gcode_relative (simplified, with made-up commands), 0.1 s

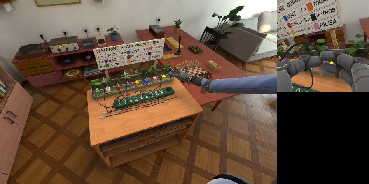R 983 -426 221, 79 58 -22, 49 -80 -35, 0, tips 0 -14 158, 15 4 160, -15 13 161. Base. Camera 136 -21 920, 68 -9 -73, -14 -99 -1

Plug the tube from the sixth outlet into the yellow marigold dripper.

G91 G1 X17.1 Y4.2 Z-6.3 A-1.4 B-2.5 C0.8 S0.0
M100 (thumb) 0.0 1.1 -2.1
M100 (index) 0.0 -1.0 -1.1
M100 (middle) 0.0 -2.1 -1.2
